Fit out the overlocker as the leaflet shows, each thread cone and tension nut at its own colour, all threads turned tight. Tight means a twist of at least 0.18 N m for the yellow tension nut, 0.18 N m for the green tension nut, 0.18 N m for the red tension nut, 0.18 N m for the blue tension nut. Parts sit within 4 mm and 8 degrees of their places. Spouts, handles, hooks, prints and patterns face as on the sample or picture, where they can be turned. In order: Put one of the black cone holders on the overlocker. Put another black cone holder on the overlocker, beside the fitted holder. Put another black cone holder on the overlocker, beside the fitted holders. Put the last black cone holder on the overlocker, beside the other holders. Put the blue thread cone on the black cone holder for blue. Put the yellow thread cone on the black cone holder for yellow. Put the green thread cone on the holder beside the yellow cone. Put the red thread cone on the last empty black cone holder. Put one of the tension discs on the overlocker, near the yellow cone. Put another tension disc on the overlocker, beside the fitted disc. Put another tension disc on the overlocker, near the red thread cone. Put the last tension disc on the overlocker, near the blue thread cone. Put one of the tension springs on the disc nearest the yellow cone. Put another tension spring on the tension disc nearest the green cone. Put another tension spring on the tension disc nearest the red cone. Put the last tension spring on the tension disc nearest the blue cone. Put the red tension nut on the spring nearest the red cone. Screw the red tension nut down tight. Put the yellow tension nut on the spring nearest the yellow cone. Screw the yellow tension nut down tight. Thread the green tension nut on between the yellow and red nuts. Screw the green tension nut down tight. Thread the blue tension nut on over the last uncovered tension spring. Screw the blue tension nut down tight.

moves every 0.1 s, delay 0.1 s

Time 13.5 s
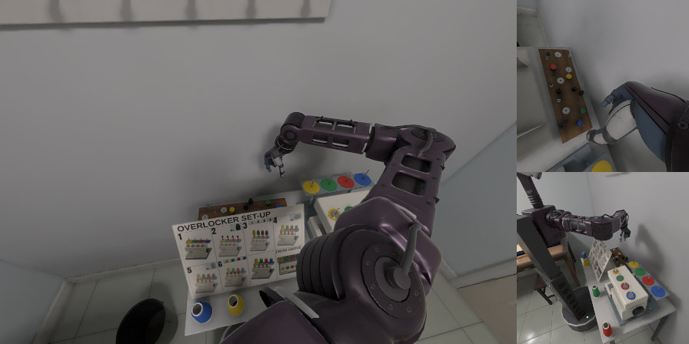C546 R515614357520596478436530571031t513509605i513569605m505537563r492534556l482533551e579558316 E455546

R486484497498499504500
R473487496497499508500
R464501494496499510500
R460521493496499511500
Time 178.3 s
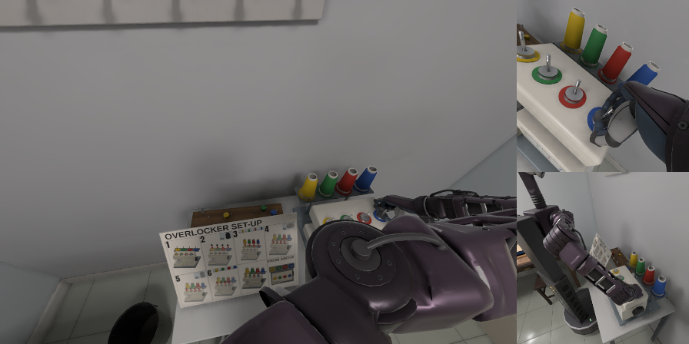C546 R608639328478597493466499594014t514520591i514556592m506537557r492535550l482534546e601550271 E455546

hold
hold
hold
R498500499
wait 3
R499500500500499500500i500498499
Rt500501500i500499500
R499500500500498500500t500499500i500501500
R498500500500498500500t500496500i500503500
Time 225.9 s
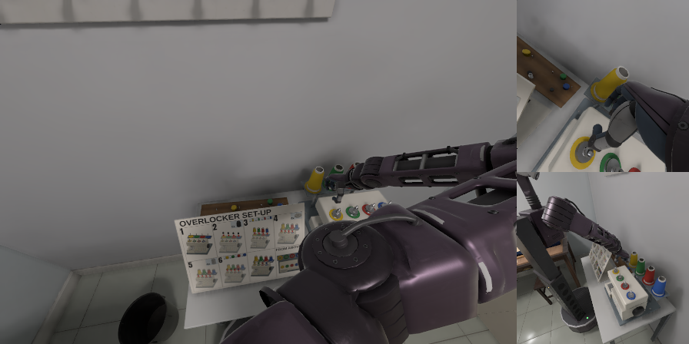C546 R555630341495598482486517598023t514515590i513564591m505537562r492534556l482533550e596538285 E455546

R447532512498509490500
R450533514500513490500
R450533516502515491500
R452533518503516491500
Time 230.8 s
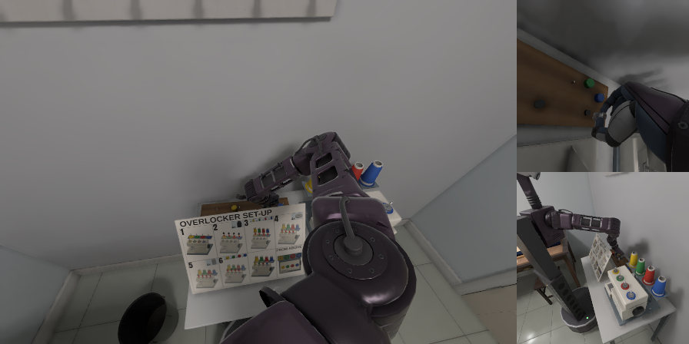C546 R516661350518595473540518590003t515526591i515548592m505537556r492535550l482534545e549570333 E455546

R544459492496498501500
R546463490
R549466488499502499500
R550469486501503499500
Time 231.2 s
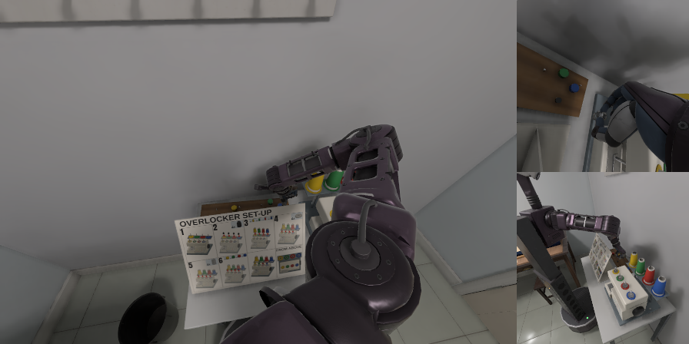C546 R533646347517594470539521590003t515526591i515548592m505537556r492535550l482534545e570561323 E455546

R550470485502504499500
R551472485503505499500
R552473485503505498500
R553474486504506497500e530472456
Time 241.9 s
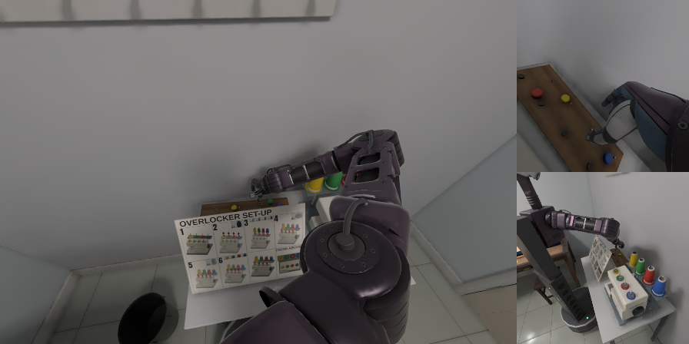C546 R492649356488599493456500590033t512508605i513571606m505537563r492533556l482533550e560569328 E455546

R449533498498483504500
R450534494498483504500
R452535491498483504500
R455535488497483503500
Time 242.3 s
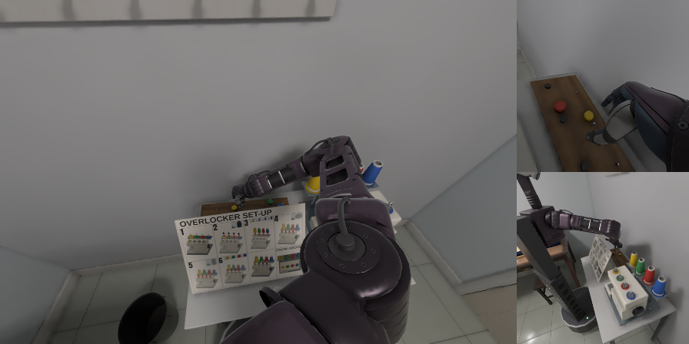C546 R471664354484598486435500576033t512508605i513571606m505537563r492533556l482533550e543578332 E455546

R464530489498486502500
R474523492499490502500
R486514495
R494506497500498501500
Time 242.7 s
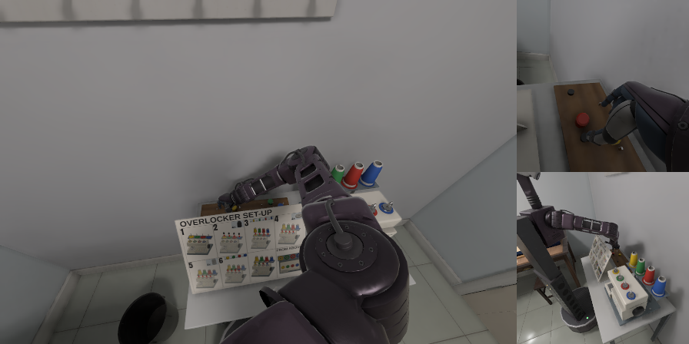C546 R460674351484597481424500566033t512508605i513571606m505537563r492533556l482533550e531585332 E455546

R499500499
hold
hold
R499507497t500505500i500497500
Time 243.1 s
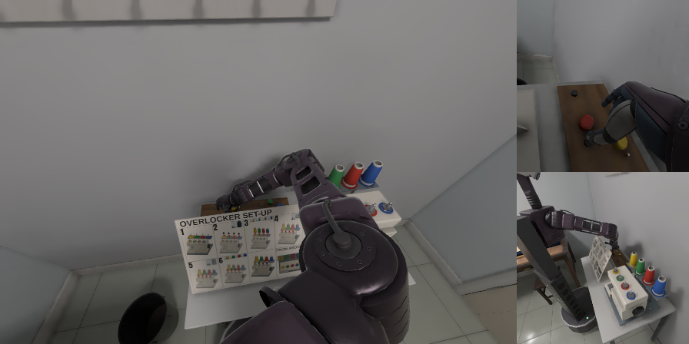C546 R459674351484597481424500565033t512508605i513571606m505537563r492533556l482533550e530585332 E455546

R498514496
R497519494i500497500
R497518495t500504500i500496500
R497516495t500504500i500495500
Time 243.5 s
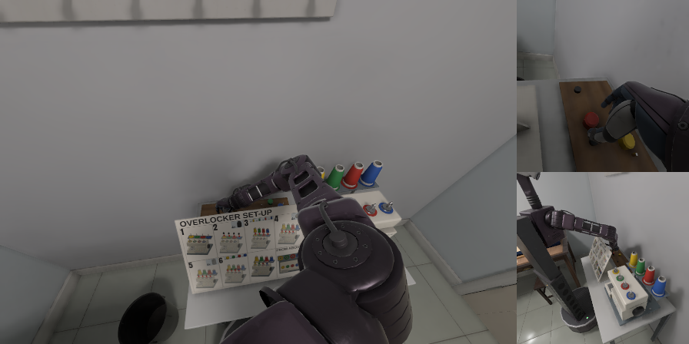C546 R459681349484597481424500565026t513513605i513567606m505537563r492533556l482533550e528590330 E455546

R498513496t500504500i500495500
R499508497t500504500i500494500
Rt500504500i500493500
Rt500504500i500493500
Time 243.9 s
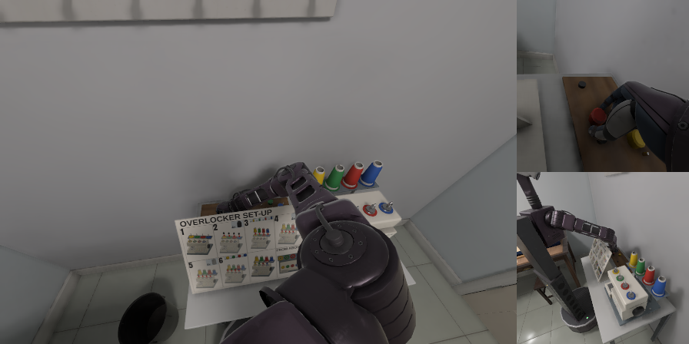C546 R458684349484597481424500565019t513517605i513561606m505537563r492533556l482533550e527594328 E455546

Rt500505500i500493500
Rt500505500i500493500
Rt500501499i500496499
Rt500505499i501493498m500500499r500500499l500500499
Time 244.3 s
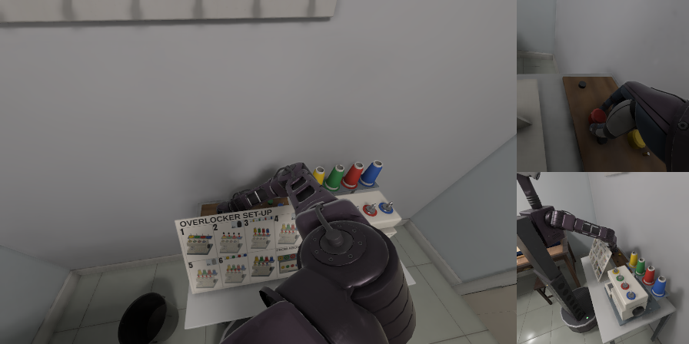C546 R458684349484597481424500565014t513519605i512555606m505537563r492533556l482533550e527594328 E455546

Rt501510497i502490496m500500497r500500498l500500498
Rt501514497i502488496r500500497
Rm500500497l501500498
Rm500500497r500500497l501500498
R500499499
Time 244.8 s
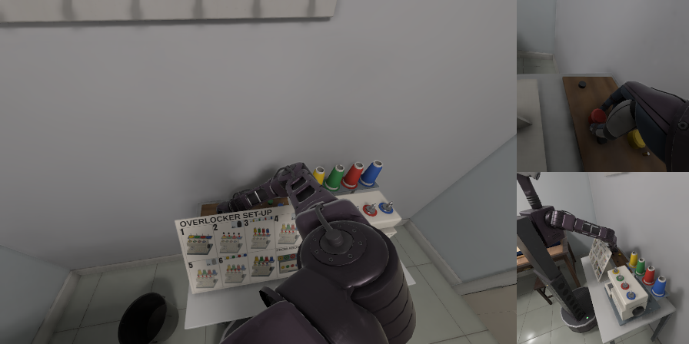C546 R458684349484597481424500565012t513520604i513554605m505537558r492533552l483533547e527594328 E455546

Rm500500497r500500498l500500498
Rr500500498l500500498
hold
Rm500500498r500500498l500500498
hold
R502493499
R505483500m500500498r499501499l500501499
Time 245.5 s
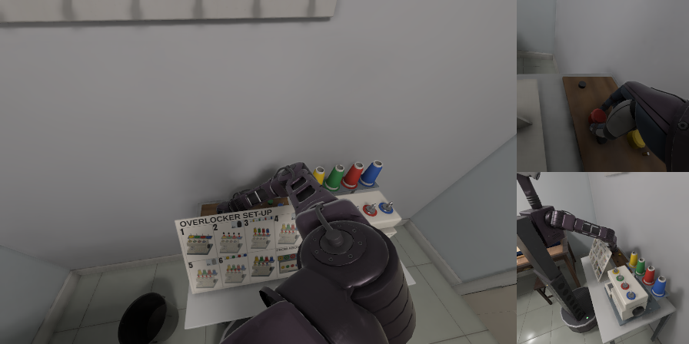C546 R458684349484597481424500565012t513520604i513554605m506537555r492533549l482533544e528593328 E455546

R510469502500502500500
R518457504500504500500e528466513
R524449505500505500500e535459512
R529447505501506500500m500501499r500501499l500501499e540458507
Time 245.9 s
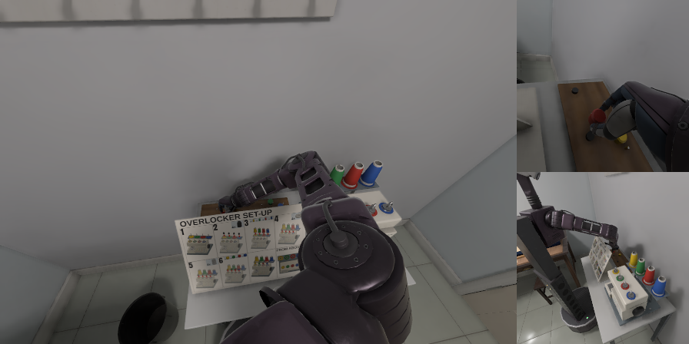C546 R464669350483597482427500568012t513520604i513554605m506537553r491534548l482534543e537582332 E455546

R533448505501506500500
R536450505501507501500
R541455504501508501500
R546462502501510502500
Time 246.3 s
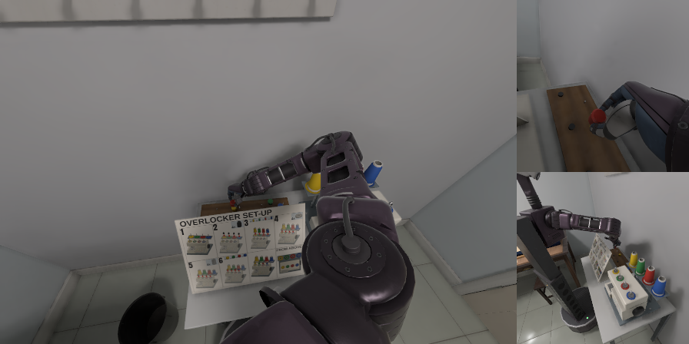C546 R477650353481597486434498575013t513520604i513554605m506538552r492535547l482535543e554569331 E455546

R552471500502511502500
R557481498503512502500
R559489495503512502500
R559493492502512502500
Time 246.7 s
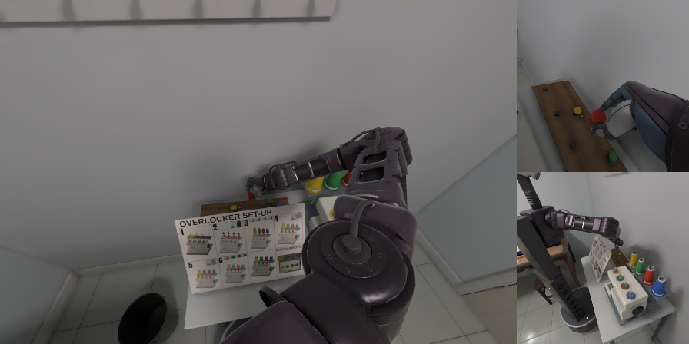C546 R498642353476597492446493584013t513520604i513554605m506538552r492535547l482535543e573561321 E455546

R559493490502511501500
R559492488501510500500e536481463
R558489487500510500500e534480459
R556485486499509500500e531479456
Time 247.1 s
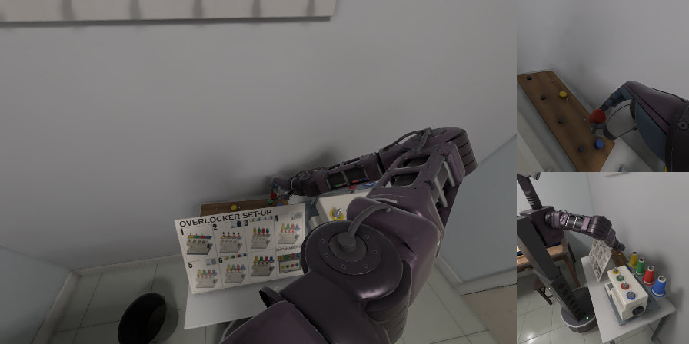C546 R521638349474597498458491591013t513520604i513554605m506538552r492535547l482535543e586553307 E455546

R555482486498509499500e525475457
R555481486497508499500
R555479488497507499500
R555478489497507499500
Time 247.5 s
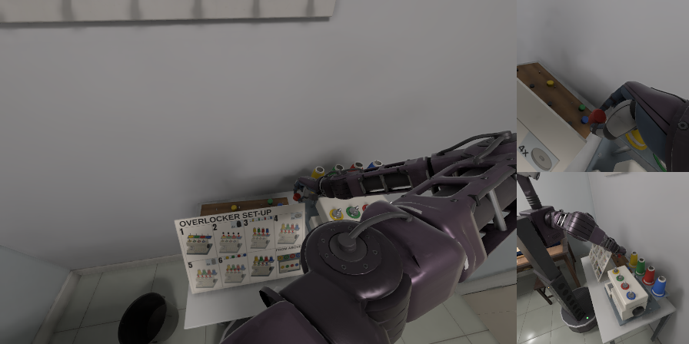C546 R542632344475597498468494595013t513520604i513554605m506538552r492535547l482535543e595544291 E455546

R555478491497506498500
R555478493497505498500
R556479497497504499500
R557482501497503499500
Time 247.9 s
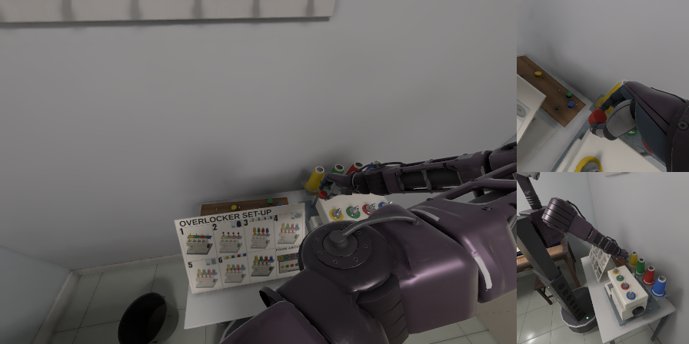C546 R566622341476597495476499597013t513520604i513554605m506538552r492535547l482535543e596532280 E455546

R557488501498504500500
R558495496499507500500
R557500487500510500500
R555503480500513499500
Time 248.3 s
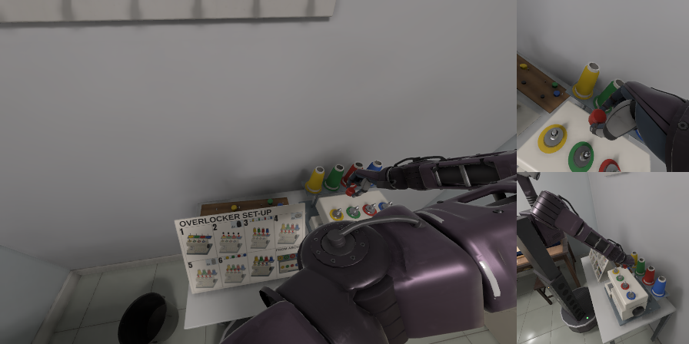C546 R588621339475597496485500599013t513520604i513554605m506538552r492535547l482535543e596530274 E455546

R547505478500513499500
R537508481500511499500
R523507488500507499500t502513497i501489497r500501499
R510505495
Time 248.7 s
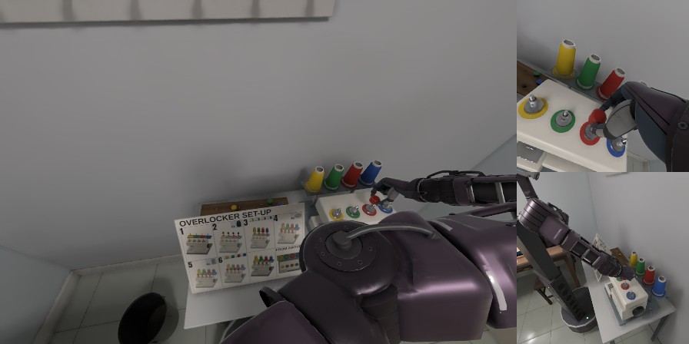C546 R601623333476597500497500600013t513520604i513554605m506538552r492535547l482535543e598533267 E455546

hold
hold
hold
hold
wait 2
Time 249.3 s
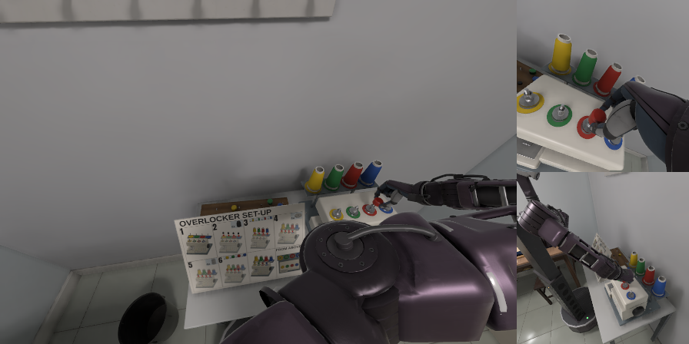C546 R602624333476597500498500600013t514521604i513555605m506538552r492536547l482535542e598533267 E455546

R498499501
hold
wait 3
R498501501500500501500
R498503503e503510500
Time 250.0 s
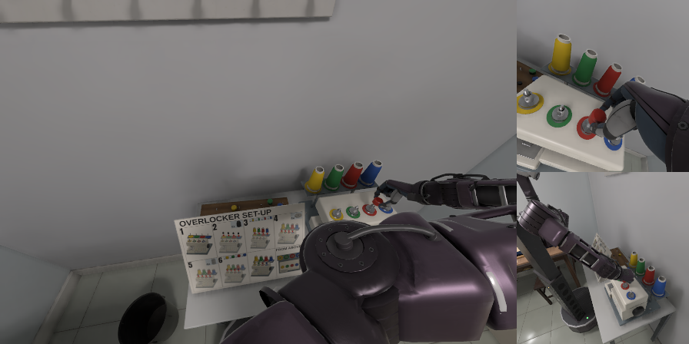C546 R601624333476597500498500600013t514521604i513555605m506538552r492536547l482535542e598533267 E455546

R498505503500500501500e503510500
R499505501t500512497i502488497e502508501
R499505500
R498505500
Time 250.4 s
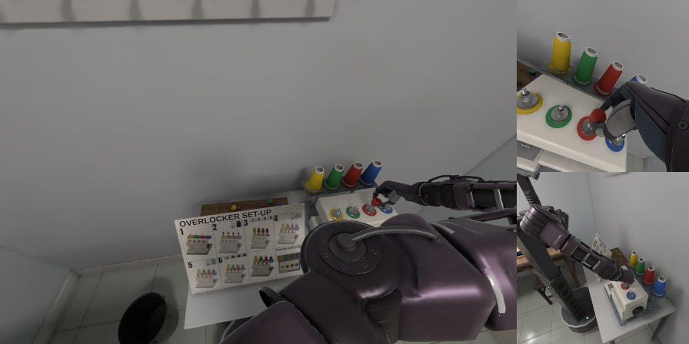C546 R602626334475597500498500600012t513521604i513555606m506538552r492536547l482535542e599536267 E455546

R498505500
R498505500
R499504500
hold
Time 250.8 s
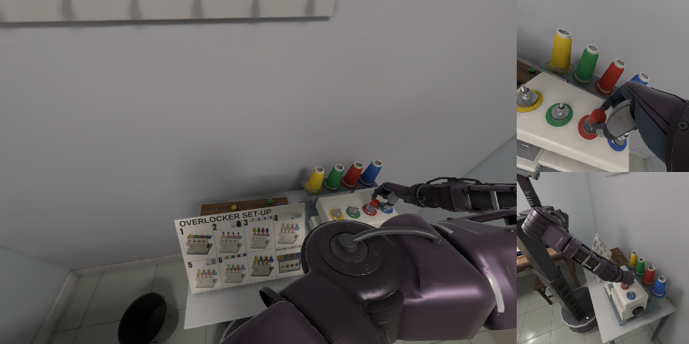C546 R601627334475597500498500600012t513521604i513554606m506538552r492536547l482535542e599538267 E455546

R498499500
hold
hold
hold
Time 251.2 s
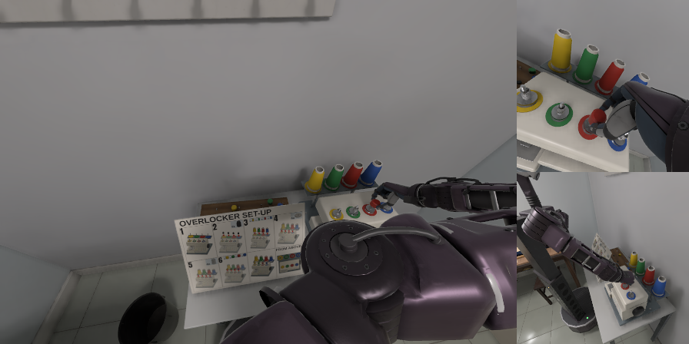C546 R601627334475597500498500600013t513521604i513554606m506538552r492536547l482535542e599538267 E455546

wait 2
Rt500508498i501492498
Rt500502500i500498500
Rt500498500i500502500
R499500500t500497500i500504500
Rt500496500i500504500
Ri500503500
Rt501500500i500503500m500499504r500500502l500499503
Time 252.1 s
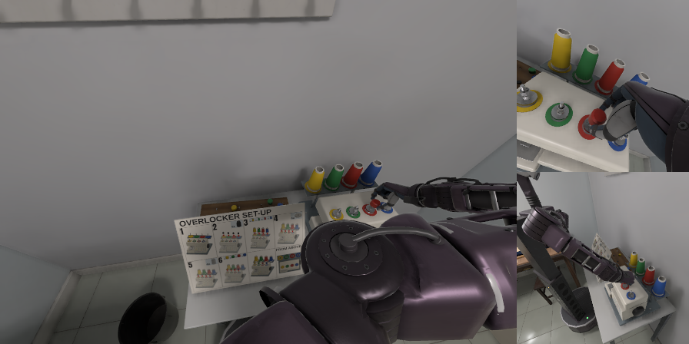C546 R601627334475597500498500600020t512516605i513559606m506538552r492536547l482535543e599538267 E455546

Rt500501500m500498506r500499503
R498499500500500498500m500499507r500498506l500498505
R497499500500500492500t500501500m500500505l500499503
R493499497500500485500m500500504
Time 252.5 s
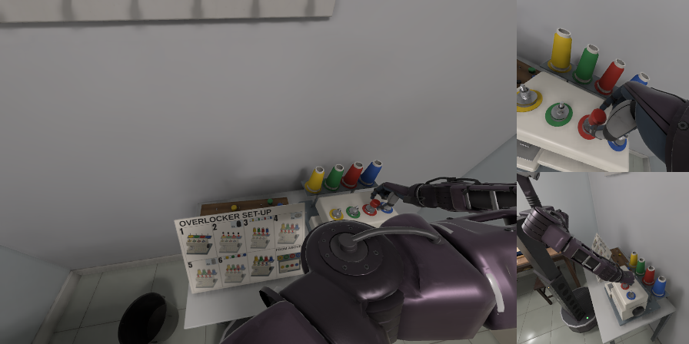C546 R601627334478598500498500600018t513517605i513561606m506536559r492534552l482533547e599537267 E455546

R482499489500500481500r500500502l501500501
R479498485501500482500r500500502l501500501
R493498491501500489500m500500501l501500501
R514499499i500499499r500500502l500500501
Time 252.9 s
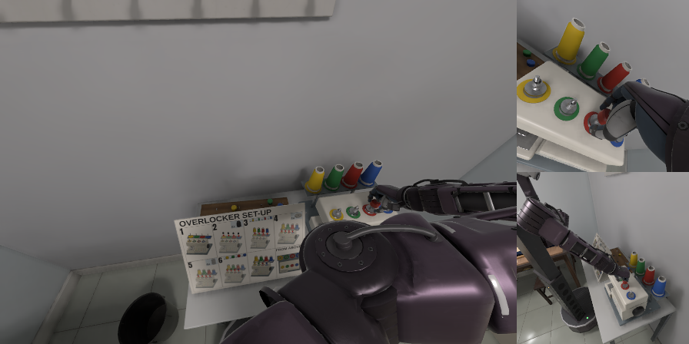C546 R597627330499600501498499600019t513518605i513562606m506536562r492534554l482533548e598531265 E455546

R527501499i500498499l500500502
R529501500
R519500513i499493499
R503498525i500494499
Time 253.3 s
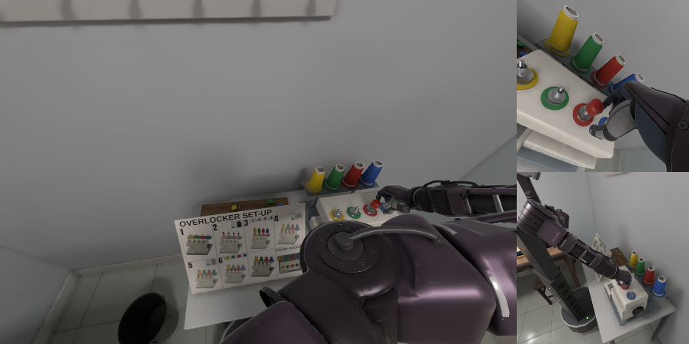C546 R606627331499600500498499600018t513518604i513561605m506536562r492534555l482533550e598533266 E455546

R486499520i500499500
R474500507
R470500501i500501501
R470499499500500500500
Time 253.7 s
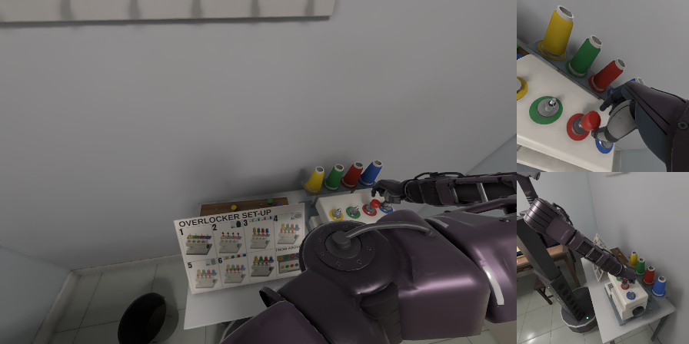C546 R600627336500600500498500600023t506513604i513560605m506536562r492534556l482533550e597532270 E455546

R478499487t509506500
R492500476t507509500
R511500480t502503500
R523499492t499500500
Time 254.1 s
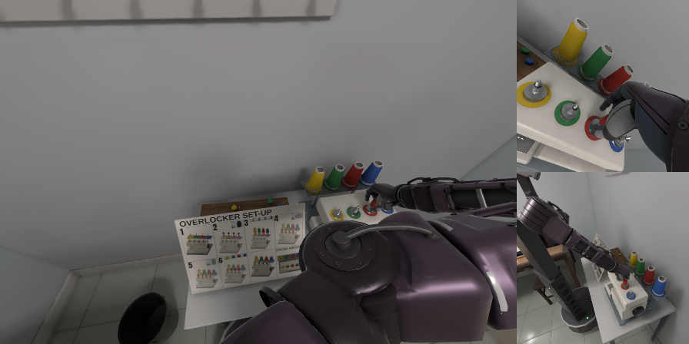C546 R598627330500600500498500600017t514519605i513562606m506536562r492534556l482533550e598532265 E455546

R528500498
R529500500i499497499
R519500513i499493499
R503499525i500494499
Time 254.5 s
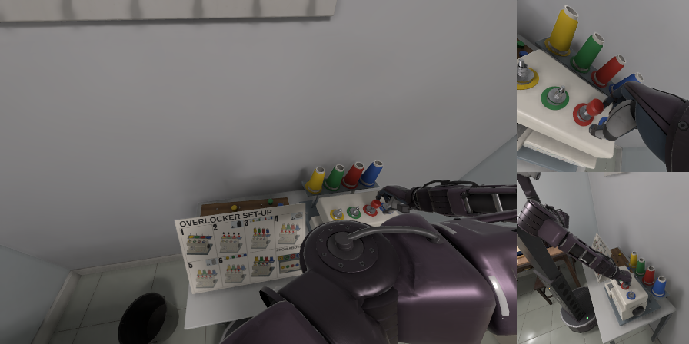C546 R606627333499600500498500600018t513518605i513561605m506536562r492534556l482533550e598533266 E455546

R485499520i500499500
R474500507
R470499501
R470499499t505502500
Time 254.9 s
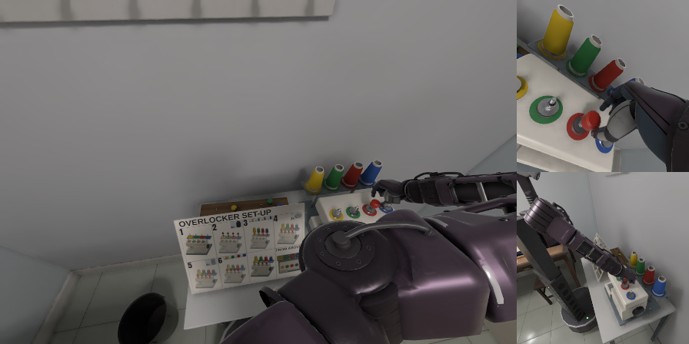C546 R600628336500600500498500600023t506513604i513560605m506536562r492534556l482533550e597532271 E455546

R478499487t508506500
R492500476t507509500
R511500480t502503500
R523499492t499500500
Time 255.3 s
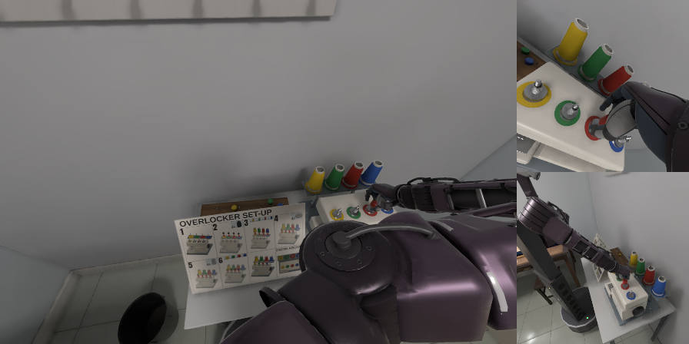C546 R597627330500600500498500600016t515519605i513560605m506536562r492534556l482533550e598532265 E455546

R528500498
R529500500
R519500513i499493499
R503499525i500495499
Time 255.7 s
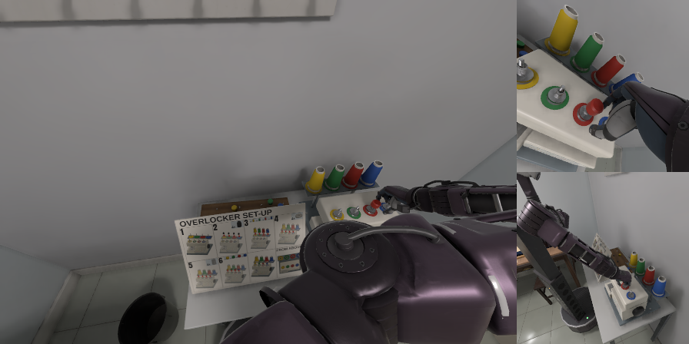C546 R606628331500600500498500600018t513518605i513561605m506536562r492534556l482533550e598533266 E455546

R485499521i500499500
R474500508
R469499502
R470499499
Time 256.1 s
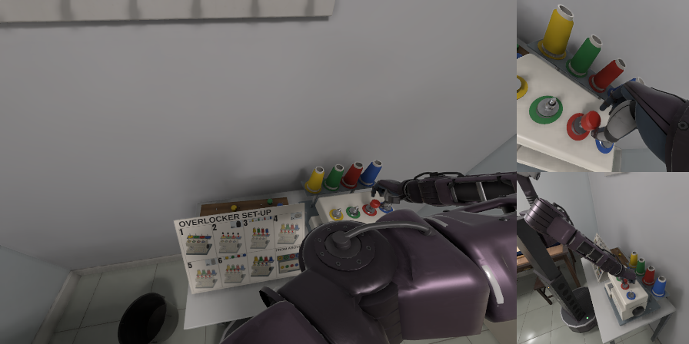C546 R600628336500600500498500600023t506512604i513560605m506536562r492534556l482533550e597532271 E455546

R478499486t508507500
R492500476t507509500
R511500480t502503500
R523500493t499500500
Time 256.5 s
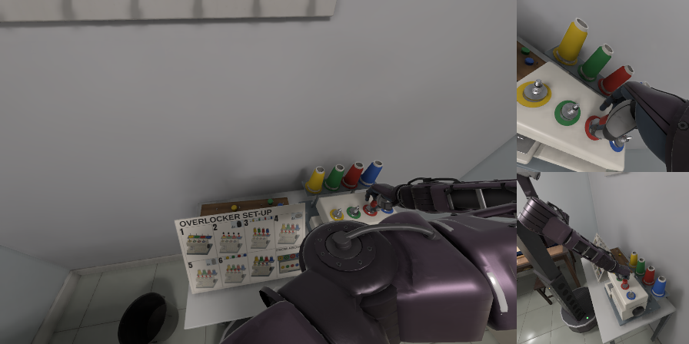C546 R597628330500600500498500600017t514519605i513560605m506536562r492534556l482533550e598532265 E455546

R528500498
R528500500
R518500513i499493499
R503499525
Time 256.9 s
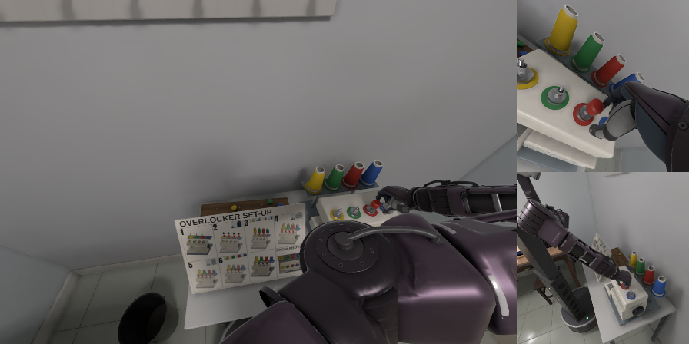C546 R606628331499600500498500600018t513518605i513561605m506536562r492534556l482533550e598533266 E455546

R486499520i500499500
R474500507
R470499501
R470499499t505502500
